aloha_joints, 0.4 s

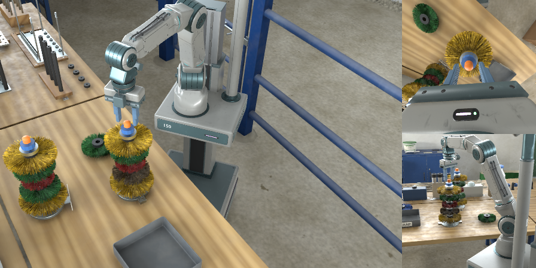R joints -19 21 -35 78 12 86 -15, 562 -50 1120, -1 0 -100, 0 100 0, 46. Torso joints 441. Base. Camera 1478 436 1944, -73 -20 -65, -30 95 5
[-0.332, 0.361, -0.607, 1.355, 0.206, 1.495, -0.264, 0.42, 0.441, 0.000, 0.000, 0.000]

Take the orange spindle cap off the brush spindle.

[-0.333, 0.359, -0.606, 1.374, 0.205, 1.477, -0.265, 0.42, 0.441, 0.000, 0.000, 0.000]
